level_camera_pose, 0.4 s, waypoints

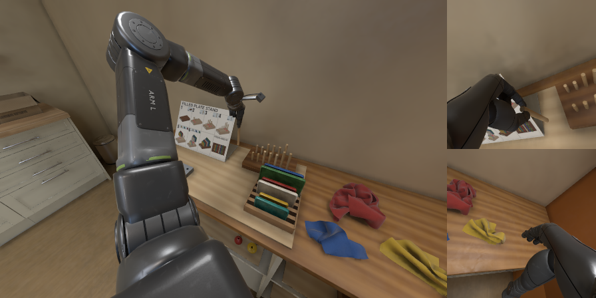R 529 299 1, 0 100 0, 86 0 51, 96, tips 15 -12 123, 21 106 124, 4 106 125, -13 107 122, -28 104 102. L 71 336 654, 1 100 5, -25 6 -97, 0, tips 15 -37 124, 16 -58 125, 7 -45 63, -11 -43 56, -22 -42 51. Base. Head 60 36. Camera 611, -1 59 80, 100 2 0
R632575250500600500586500551096t500500500i500500500m500500500r500500500l500500500 L518584414501600505475506403000t500500500i500500500m500500500r500500500l500500500 B500500500 E500500

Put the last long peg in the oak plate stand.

R633575250 L557577409503600505460506408000t501486495i502513495l501501501
